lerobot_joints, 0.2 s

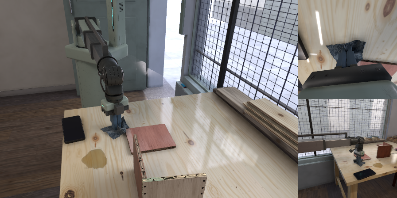R joints -49 89 181 181 0 -89 -14, 621 647 14, 0 0 -100, -88 47 0, 6. Camera 1225 1116 559, -77 -41 -49, -48 88 2
{"j1.pos": -48.6, "j2.pos": 89.4, "j3.pos": 181.2, "j4.pos": 181.2, "j5.pos": 0.1, "j6.pos": -89.3, "j7.pos": -13.7, "grip.pos": 6}

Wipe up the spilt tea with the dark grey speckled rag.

{"j1.pos": -47.0, "j2.pos": 89.3, "j3.pos": 194.2, "j4.pos": 194.1, "j5.pos": 0.0, "j6.pos": -89.2, "j7.pos": -15.2, "grip.pos": 7}
